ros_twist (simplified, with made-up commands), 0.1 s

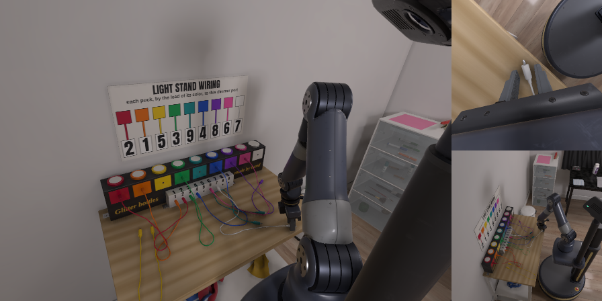R 321 -221 18, -11 -18 -98, -85 52 0, 30. Base. Camera -84 386 712, 73 -49 -49, -53 -85 5

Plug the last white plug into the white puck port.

twist: {linear: {x: 0.000, y: 0.000, z: 0.000}, angular: {x: 0.00, y: 0.00, z: 0.00}}
gripper: {position: 0.030}
cmd_vel: {linear: {x: 0.000, y: 0.000}, angular: {z: 0.00}}
